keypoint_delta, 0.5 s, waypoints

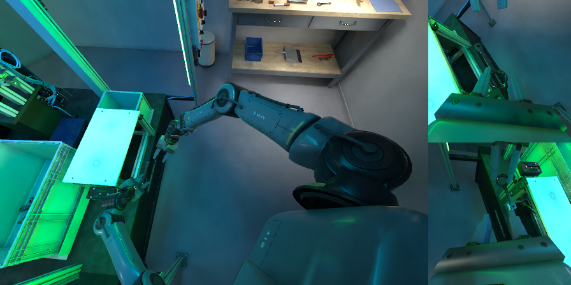R -291 814 284, -55 68 -49, -83 -50 25, 40. L -368 841 168, 11 81 58, 61 41 -68, 39. Base. Camera 895, 0 91 42, 100 0 0

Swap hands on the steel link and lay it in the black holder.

R494498500503501500502505503 L461498483472483537461495495 B500500499
